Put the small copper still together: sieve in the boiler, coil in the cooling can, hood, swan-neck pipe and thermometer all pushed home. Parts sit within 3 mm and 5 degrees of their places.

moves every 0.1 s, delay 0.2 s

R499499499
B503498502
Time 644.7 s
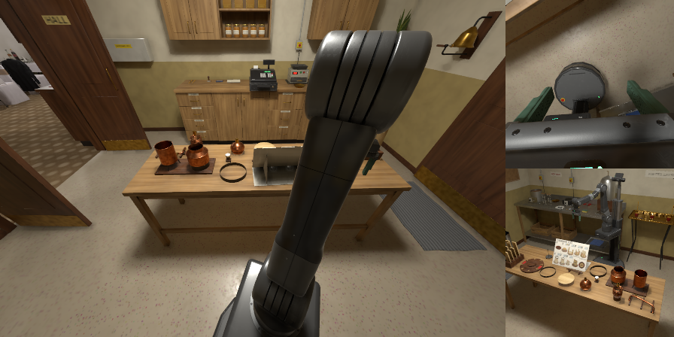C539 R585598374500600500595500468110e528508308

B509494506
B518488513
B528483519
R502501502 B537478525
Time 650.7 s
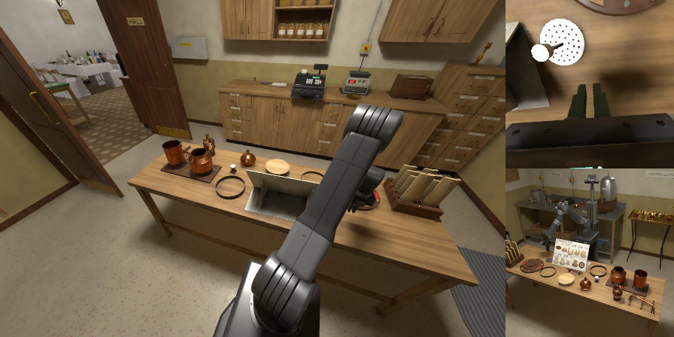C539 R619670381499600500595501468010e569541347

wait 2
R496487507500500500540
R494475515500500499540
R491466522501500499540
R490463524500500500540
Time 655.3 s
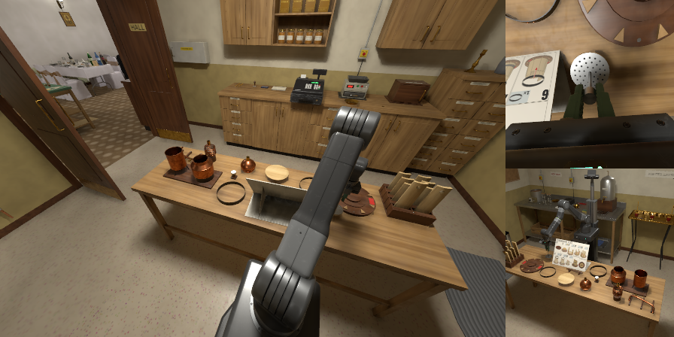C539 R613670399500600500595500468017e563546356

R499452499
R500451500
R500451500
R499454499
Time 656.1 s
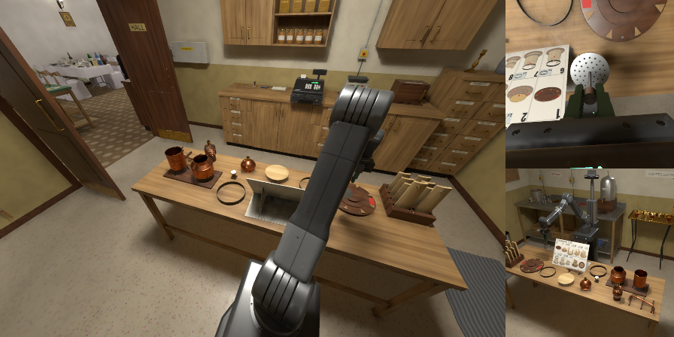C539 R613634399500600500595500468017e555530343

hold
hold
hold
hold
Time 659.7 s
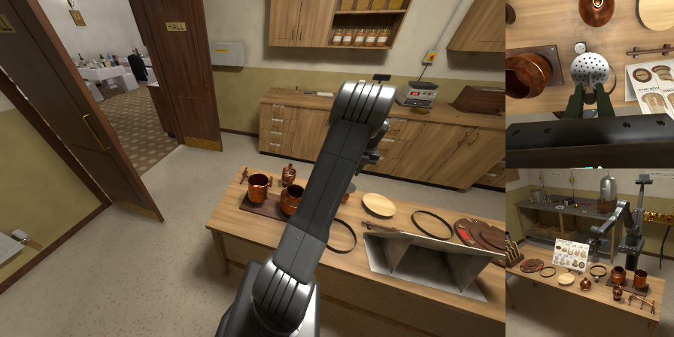C539 R613625399500600500595500468017e555527340

hold
hold
hold
hold
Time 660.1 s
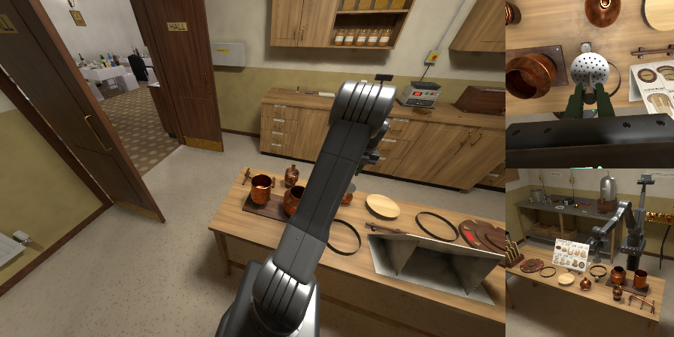C539 R613625399500600500595500468017e553527340

hold
hold
R496499499
R484498501
R469497503
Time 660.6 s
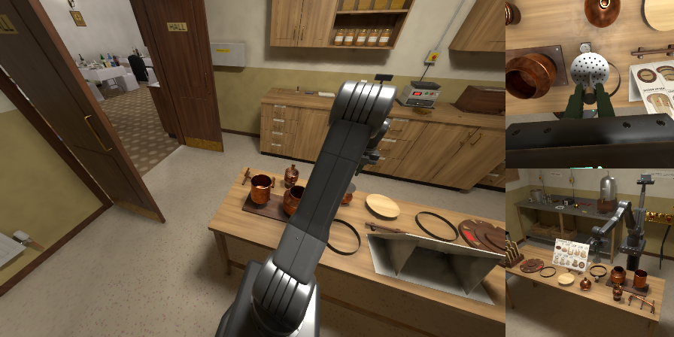C539 R613625399500600500595500468017e553527340

R456496505
R450495505
R448495506
R448495506
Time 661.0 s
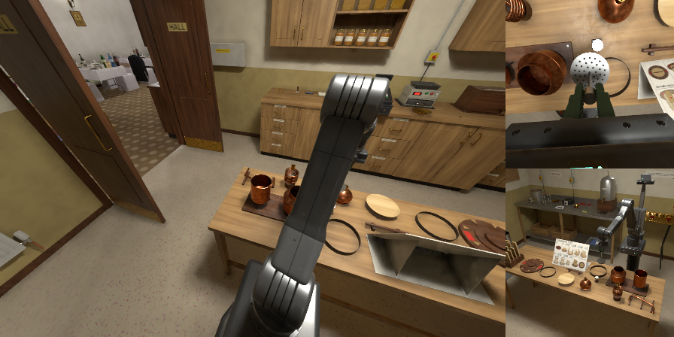C539 R599624401500600500595500468017e547524339

R448496506
R449497505
R450501505
R454506505
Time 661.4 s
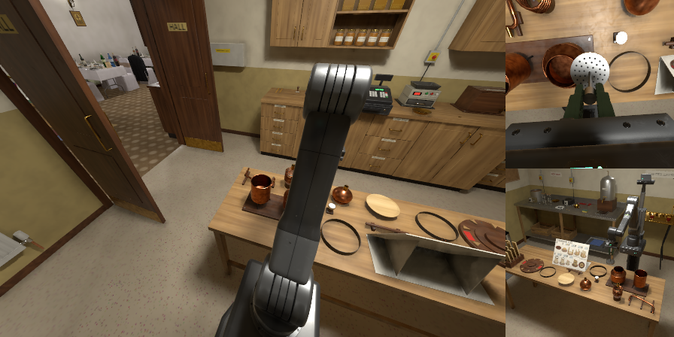C539 R577623404500600500595500468017e535519336

R466514503
R480517501
R492511500
R498503499
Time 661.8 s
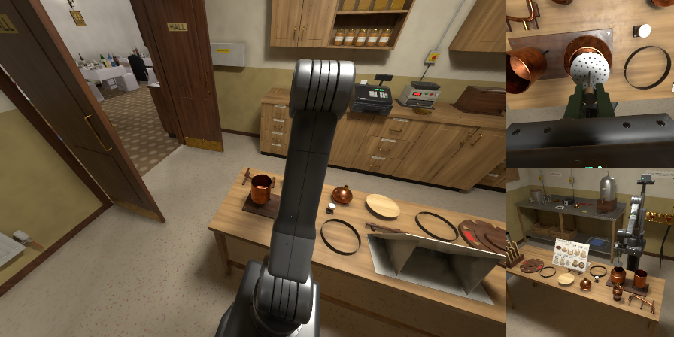C539 R560627406500600500595500468017e528518335

hold
hold
hold
hold
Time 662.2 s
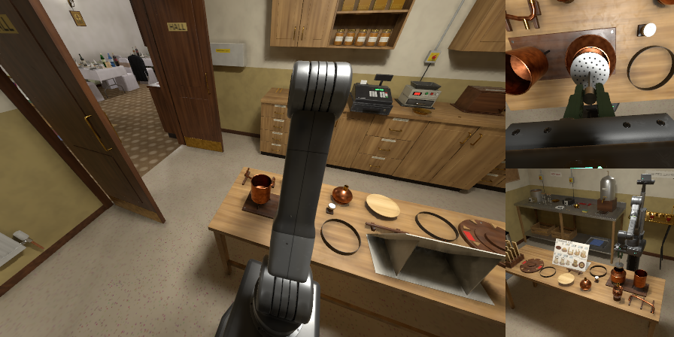C539 R559629406500600500595500468017e527518337

hold
R501500499
hold
R500499499
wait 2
R499507497
R499516496
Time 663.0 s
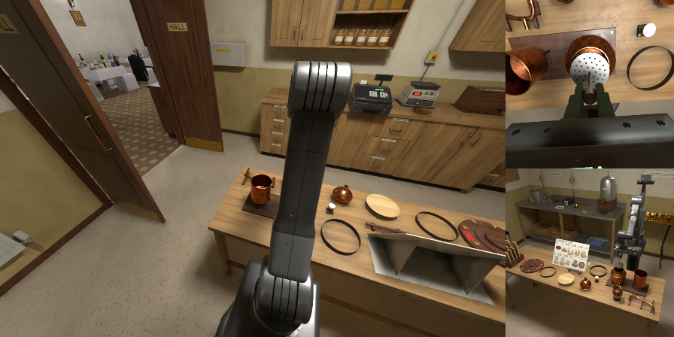C539 R559629406500600500595500468017e527518337

R499520497
R500520498
R500519498
R500517499
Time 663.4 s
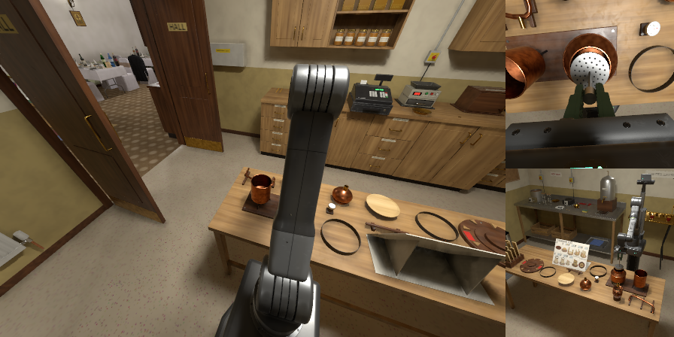C539 R559636405500600500595500468017e528520339

R499518499
R499522499
R500528499
R500533499
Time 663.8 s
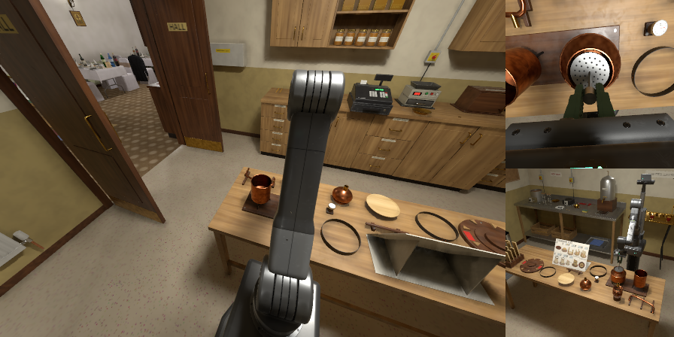C539 R559645405500600500595500468017e529523344

R500535499
R500533499
R500527498
R500520498
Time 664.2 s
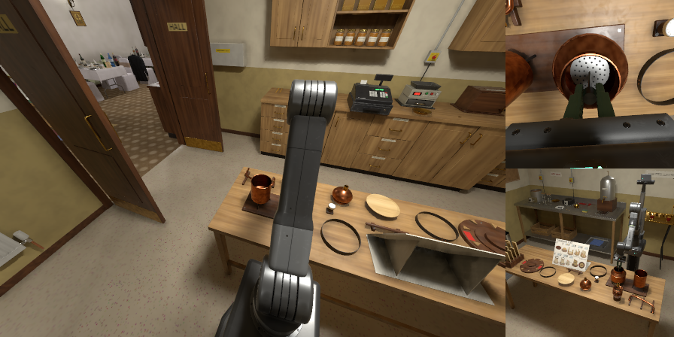C539 R559660405500600500595500468017e530529352

R500514499
R500510500
R499505499
hold
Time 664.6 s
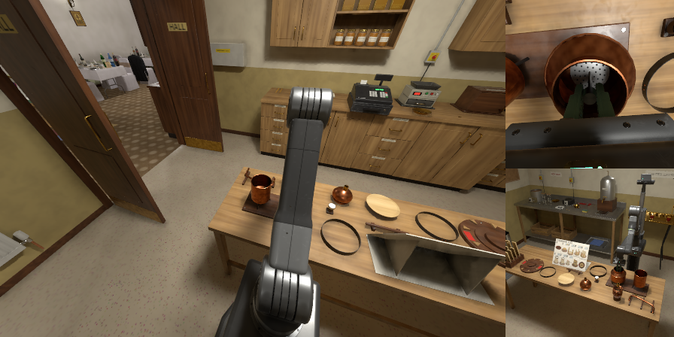C539 R559668405500600500595500468017e532534358

R500499499
hold
R500499500500500500516
hold
hold
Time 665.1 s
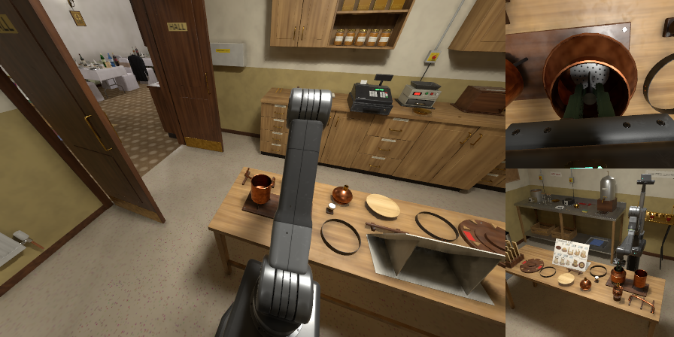C539 R559669405500600500595500468017e532535359

hold
hold
hold
R500500499500500500504
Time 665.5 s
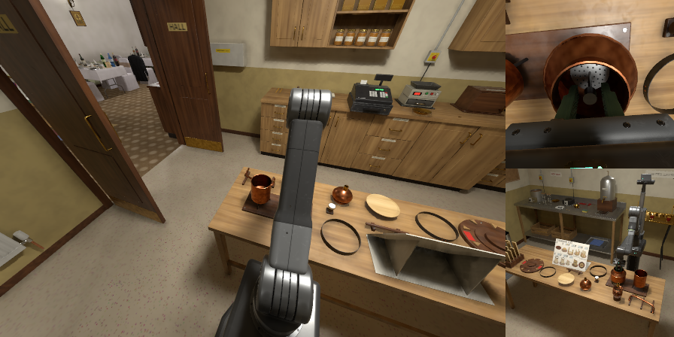C539 R559669405500600500595500468033e532535359

hold
R500497499
R500484499
R500470500500500500519
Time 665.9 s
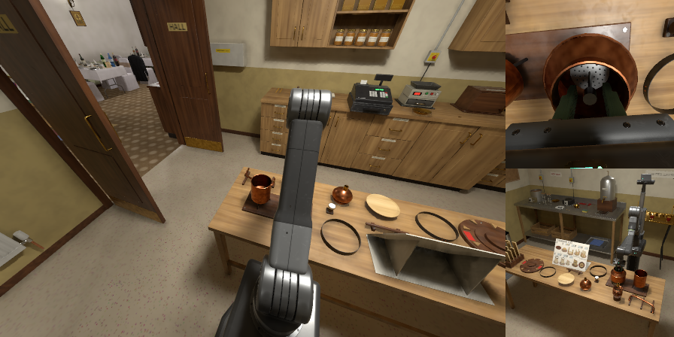C539 R559669405500600500595500468037e532535359

R500461508
R501460519
R501467533
R502476544
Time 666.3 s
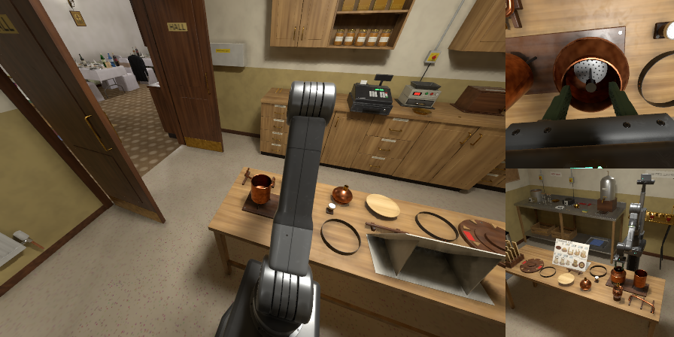C539 R559656408500600500595500468056e531530353

R502483551
R502487553
R502490553
R502493554
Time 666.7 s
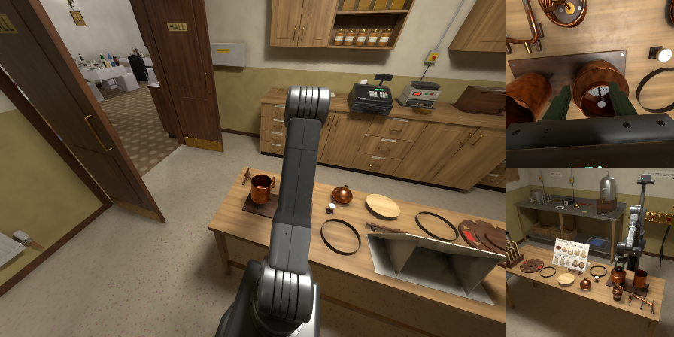C539 R560647428500600499595500468056e530533357

R502498553
R502503550501500499500
R501511537
R501517523
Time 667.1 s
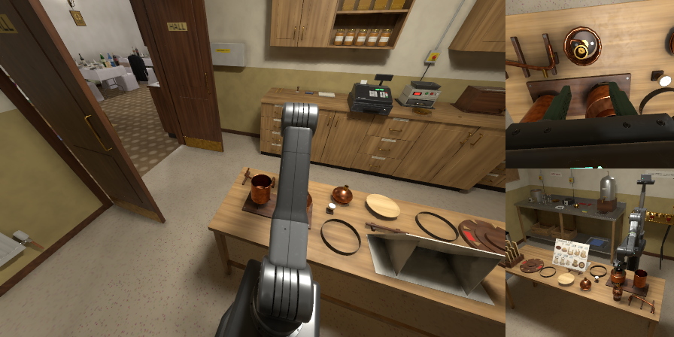C539 R561645451500600499595500468056e531547370

R501512510
hold
hold
hold
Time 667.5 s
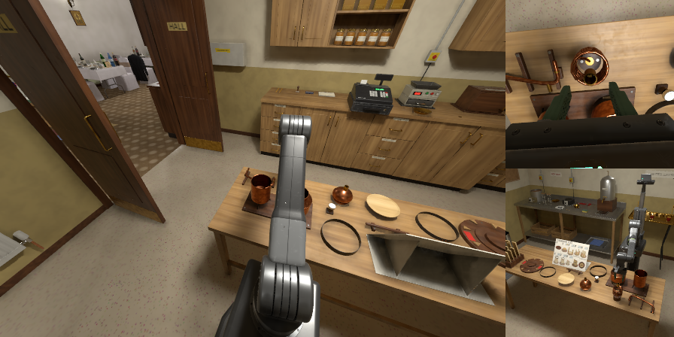C539 R561650460501600499595499468056e531559378

R501511498501499501500
R501521498
R501525498
R500523499
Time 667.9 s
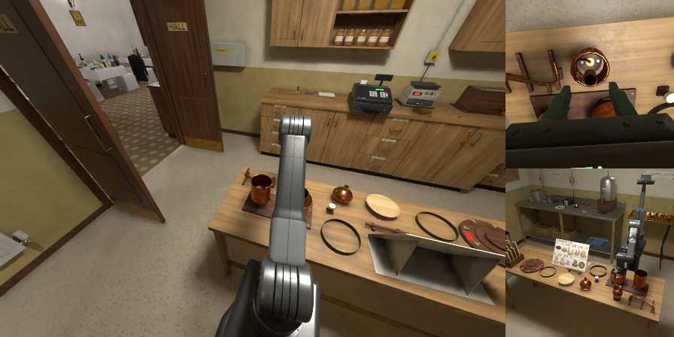C539 R562653459500600500595500469056e531559378

R500521499
R500519499500500500460
R500515499500500500460
R500510499500500500460
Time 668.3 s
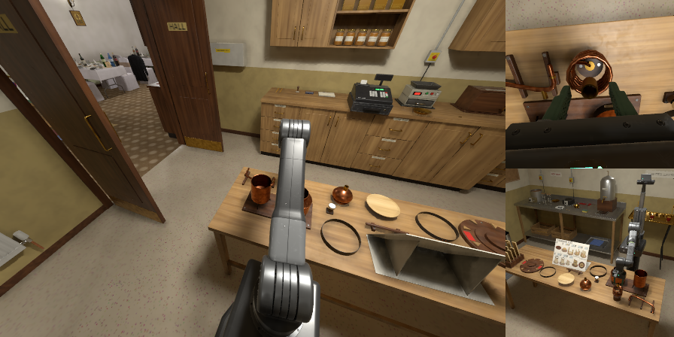C539 R562663459500600500595500469056e532564380

R500505498
hold
R500499499501500500465
hold
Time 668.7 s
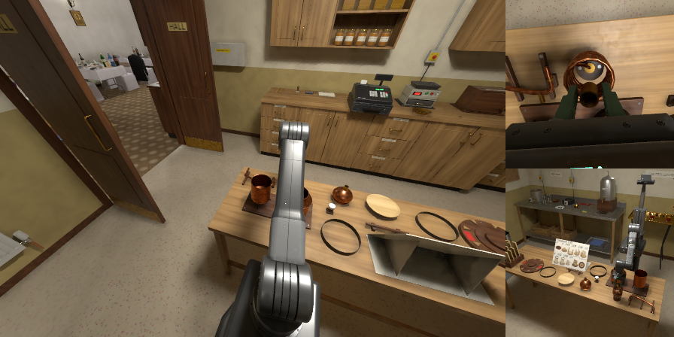C539 R562667459500600500595500469026e532566382

R500499499500500500500
hold
hold
hold
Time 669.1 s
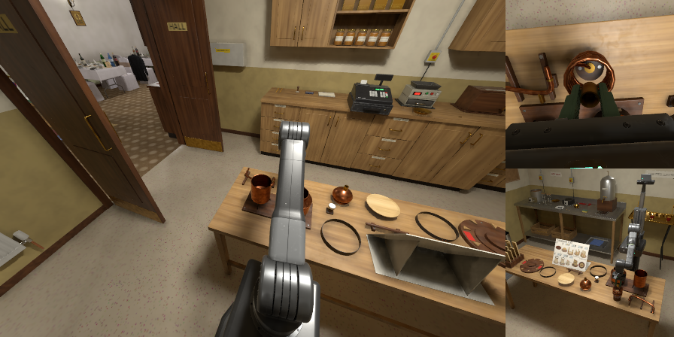C539 R562667459500600500595500469026e532566382

R500485499
R500471499
R499462499
R497461497
R489457492
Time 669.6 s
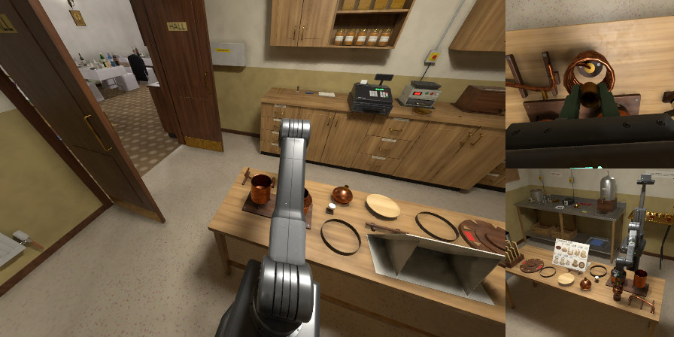C539 R562660459500600500595500469026e532563380

R480455485
R471456478
R467460474
R464463473
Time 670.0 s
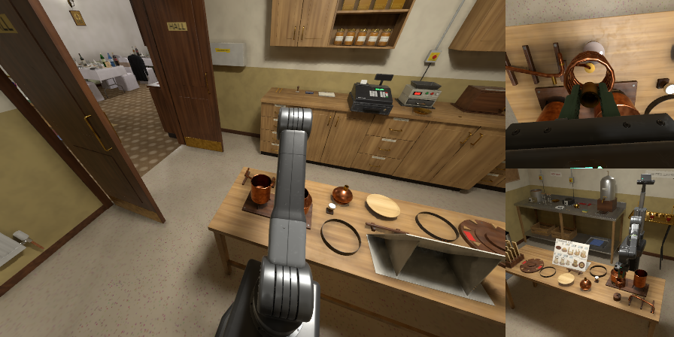C539 R556642455500600501595500469026e529552374

R462466472
R461468471
R460470470
R459472469
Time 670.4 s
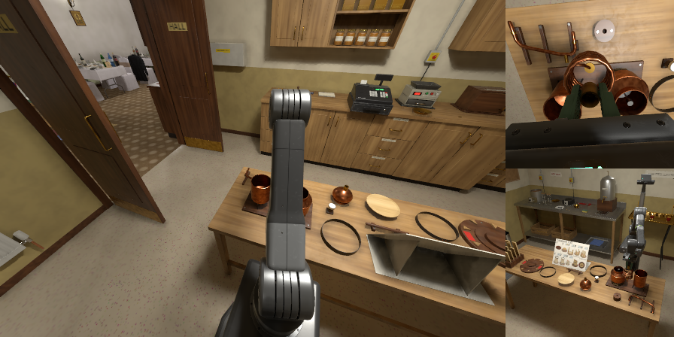C539 R540627444500600501595500469026e520536361

R458474469
R458478469
R459485469
R468498475
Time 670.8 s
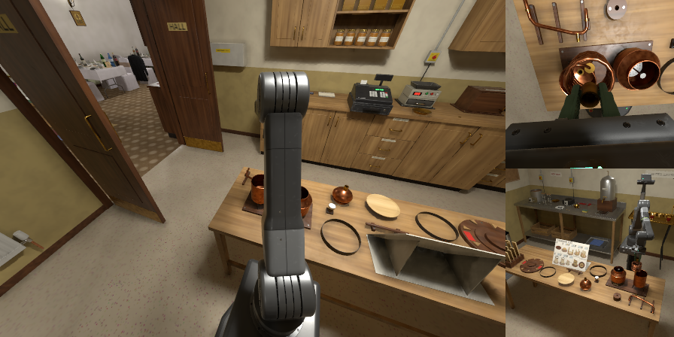C539 R522616431500600501595500469026e513524347

R478508483
R490508492
R497502496
hold
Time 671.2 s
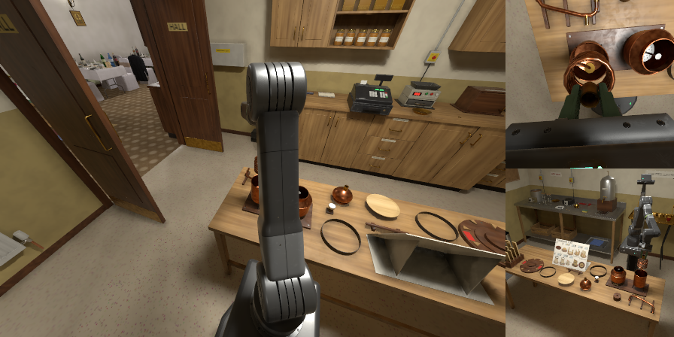C539 R510616422500600500595500469026e508519338

hold
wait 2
R501512500
R501527500
R500538499500500499500
